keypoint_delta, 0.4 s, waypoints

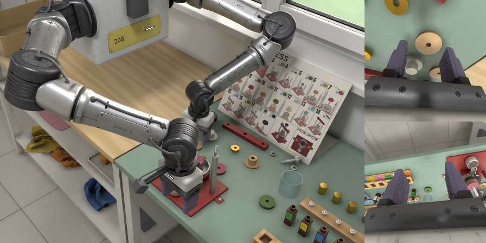R 8 746 646, 0 100 0, -68 0 73, 60. L 70 939 1086, 0 100 0, -88 0 48, 54. Base. Camera 994, 1 63 78, 100 -2 0

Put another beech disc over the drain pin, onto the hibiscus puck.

R500500500 L496516510493500501506500500 B500500500
